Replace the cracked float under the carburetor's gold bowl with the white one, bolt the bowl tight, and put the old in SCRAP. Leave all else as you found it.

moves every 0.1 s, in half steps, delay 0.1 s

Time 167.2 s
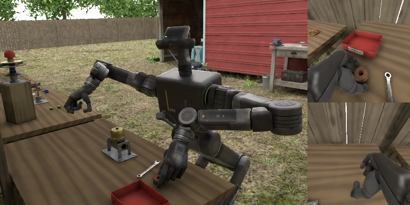C516 R415599543508588454402500482024t517520606i516574607m506543574r490540566l479540559e426565649 L503629456454589503508500600041t515491624i515415625m507457574r490460566l479461560e602579457

Lt500498500i500503500
Lt500496500i500505500
Lt500496500i500505500
Lt500496500i500505500
Lt500496500i500505500
Li500505500
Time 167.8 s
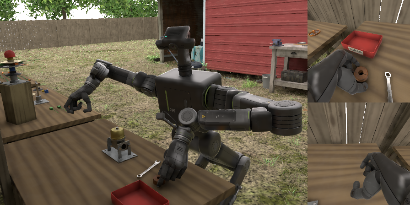C516 R415599543509588454402500482024t517520606i516574607m506543574r490540566l479540559e426565649 L503629456454589503508501600034t515487624i515421625m507457574r490460566l479461560e602579457

Lt500496500i500505500
Lt500496500i500505500
Lt500496500i500505500
Lt500496500i500505500
Lt500499500i500501500
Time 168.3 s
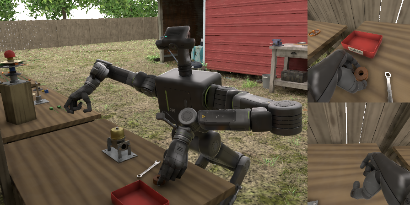C516 R415599543509588454402500482024t517520606i516574607m506543574r490540566l479540559e426565649 L503629456454589503508501600024t515482625i515429626m507457574r490460566l479461560e602579457

Lt500495499i500505499m500500499r500500499l500500499
Lt501490498i501509498m500500497r500500497l500500498
Lt500488498i501511497l501500497
Lm500500497r500500497
Lt500488498i501512497m500500497r500500497l501500497
Lt501488498m500500497r500500497
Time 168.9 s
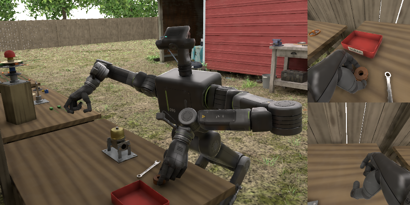C516 R415599543509588454402500482024t517520606i516574607m506543574r490540566l479540559e426565649 L503629456454589503508501600022t515480624i515430625m507456571r490460563l480461557e602579457

Lm500500497r500500497l500500498
Lm500500497r500500497l500500498
hold
L502482500m500500497r499499498l500499498
L502454500
L493432487500502498500
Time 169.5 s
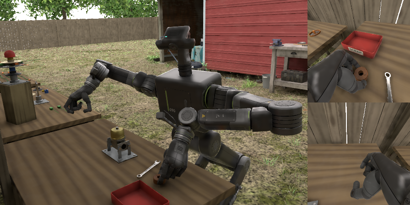C516 R415599543509588454402500482024t517520606i516574607m506543574r490540566l479540559e426565649 L503627456454589503508500600022t515480624i515430625m507456565r490460558l479460552e602579457

L477428464500506496500m500499498r500499499l500499499
L461442437499510492500e476470496
L447460416499514490500
L440476402497516488500r500499499l500499499
L440492400497518488500
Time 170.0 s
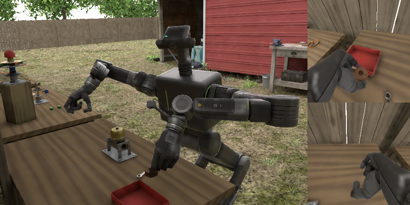C516 R415599544508588454402500482024t517520606i516574607m506543574r490540566l479540559e426565649 L495614444460591506515500599023t515480624i515430625m507455563r490459557l478459551e599573456

L447512412497516490500
L459534431497512492500r500498499e455504491
L475550456
L490554481498502498500
L500552496
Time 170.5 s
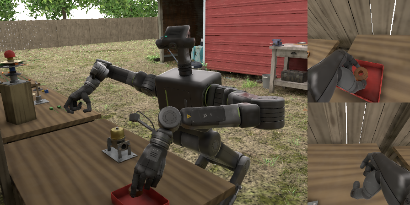C516 R415599543508588454402500482024t517520606i516574607m506543574r490540566l479540559e426564649 L485620427467594509524500597023t515480624i515430625m507455563r490457555l478458551e587573454

L502540502
L502526502t500494499i501506499
L502512502t500499500i500501500
Lt500501500i500499500
Lt500502500i500498500
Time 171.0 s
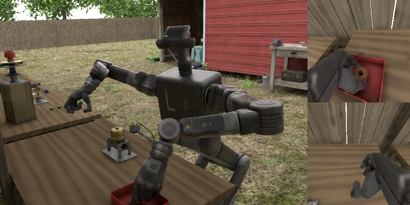C516 R415599543509588454402500482024t517520606i516574607m506543574r490540566l479540559e426564649 L485628427467594508525500597024t515481624i514429625m507455563r490457555l478458551e586577453

Lt500502500i500498500
Lt500503500i500498500
Li500496500m500500502r500501501l500501501
Lt500501500m500501506r500501502l501503503
Li500497500r500502506l500501504
Lm500500506r500501504l500501503
Lm500500506r500502506l501500506
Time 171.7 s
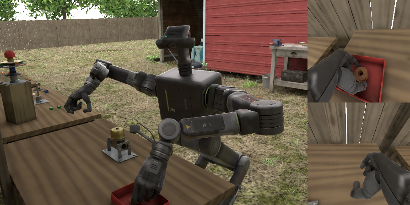C516 R415599543509588454402500482024t517520606i516574607m506543574r490540566l479540559e426564649 L485628427467594508524500597030t514485624i514423625m507456568r490458558l478461553e586577453

Lr500501505
hold
Li501500500
Lr500500501
L500492502
L500464500
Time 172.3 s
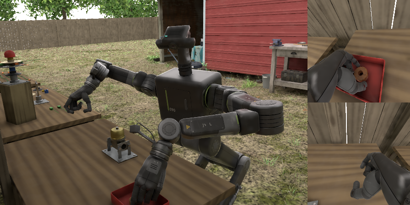C516 R415599543509588454402500482024t517520606i516574607m506543574r490540566l479540559e426564649 L485628427467594508524500597030t514485624i515423625m507456574r490460566l479461559e586577453

L502430500t501503500i500496500
L506396500t501508500i500491500m499500501e504460506
L512384499t500511500i499489500e507454508
L514384499t500508500i500492500e505456508
L514396499e505464508
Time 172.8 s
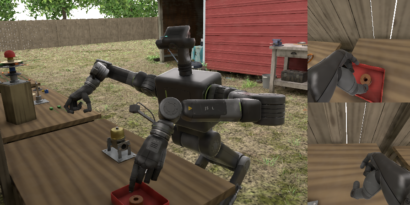C516 R415599543509588454402500482024t517520606i516574607m506543574r490540566l479540559e426565649 L486609426467594508524500597044t515494624i515413625m506456574r491460566l479461559e587571454

L514418499e500474506
L510436499e502478506
L508466499
hold
hold
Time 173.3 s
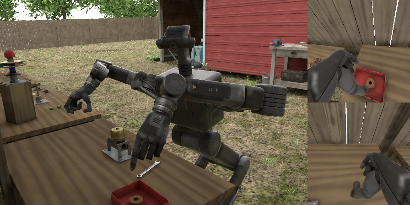C516 R415599543509588454402500482024t517520606i516574607m506543574r490540566l479540559e426564649 L488594426467594508524500597048t515496624i515411625m506456574r491460566l479461559e588564456

hold
hold
hold
hold
hold
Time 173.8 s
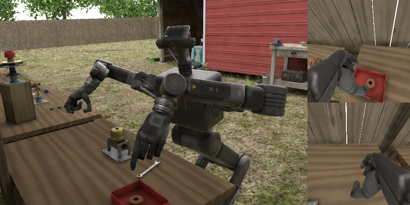C516 R415599543509588454402500482024t517520606i516574607m506543574r490540566l479540559e426564649 L488594426467594508524500597048t515496624i515411625m506456574r491460566l479461559e588564456

hold
hold
hold
hold
hold
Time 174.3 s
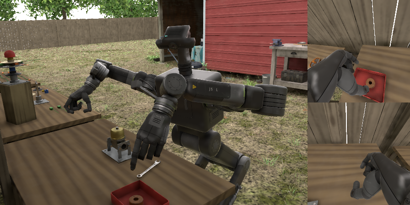C516 R415599543509588454402500482024t517520606i516574607m506543574r490540566l479540559e426564649 L488594426467594508524500597048t515496624i515411625m506456574r491460566l479461559e588564456

done
